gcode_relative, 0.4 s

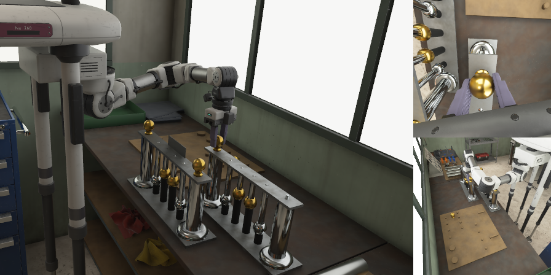R 562 -268 1062, 0 0 -100, 98 18 0, 36. Base. Camera -270 -1229 1563, 59 72 -36, 79 -60 9

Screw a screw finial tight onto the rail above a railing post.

G91 G1 X0.0 Y0.0 Z0.0 A0.0 B0.0 C0.0 S48.8
